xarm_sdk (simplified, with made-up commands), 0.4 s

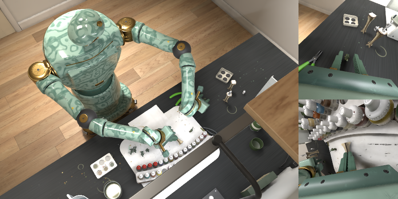R 724 135 779, 18 64 -75, 7 -77 -64, 2. L 642 398 786, -15 76 -63, 98 19 -1, 33. Camera 980 -179 1950, -39 25 -89, 57 82 -1
right.set_servo_cartesian([723.6, 134.6, 779.1, -139.7, -10.6, -3.9])
right.set_gripper_position(14)
left.set_servo_cartesian([642.0, 398.3, 785.7, -179.4, -50.6, 100.5])
left.set_gripper_position(254)

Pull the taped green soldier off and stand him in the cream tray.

right.set_servo_cartesian([723.5, 134.7, 779.2, -139.7, -10.7, -4.0])
right.set_gripper_position(0)
left.set_servo_cartesian([640.9, 400.3, 767.3, -180.0, -49.1, 100.6])
left.set_gripper_position(211)
